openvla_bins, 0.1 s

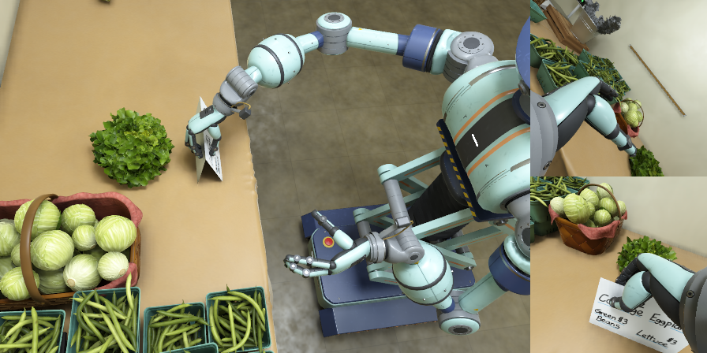R -164 -66 1099, -3 75 67, -99 9 -15, 16, tips 15 28 124, 21 59 126, 4 61 126, -13 61 122. L 81 126 848, -86 -45 22, 50 -74 45, 96, tips 15 12 123, 21 -106 124, 4 -106 125, -13 -107 122. Camera 1051, 5 -48 -88

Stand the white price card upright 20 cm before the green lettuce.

128 128 128 128 128 128 44 129 127 128 128 130 128 128 130 128 128 129 127 128 128 128 128 128 128 255 128 128 128 128 128 128 128 128 128 128 128 128
